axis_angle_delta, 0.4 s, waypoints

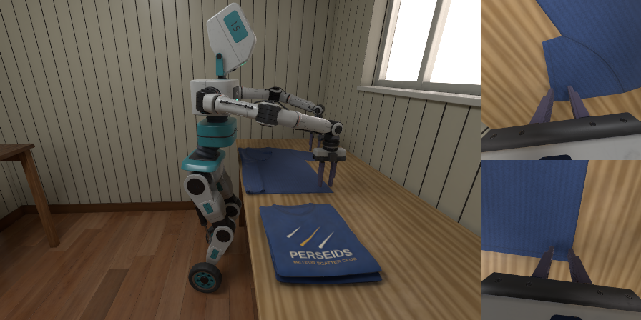R 594 -262 31, 0 0 -100, 98 18 0, 36. L 619 236 33, 0 0 -100, -94 34 0, 36. Base. Camera 344 -1278 507, -13 93 -35, 99 14 0

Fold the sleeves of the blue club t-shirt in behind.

right position: 0.1 -0.1 -1.4
left position: 0.3 0.0 -1.6; rotation: -0.01 -0.77 0.64 0.1
base: 0.0 0.0 0.0
